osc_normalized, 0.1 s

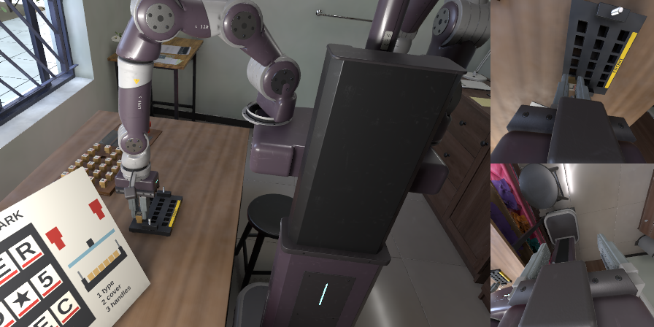R 306 -167 279, 0 0 -100, 0 -100 0, 94. L -84 489 45, 0 0 -100, 1 -100 0, 16. Base. Camera -739 223 661, 84 1 -54, 8 -99 10

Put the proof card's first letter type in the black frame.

[0.000, 0.000, 0.000, 0.000, 0.000, 0.000, -1.00, 0.001, 0.000, -0.021, 0.000, 0.000, 0.000, 0.71, 0.000, 0.000, 0.000]
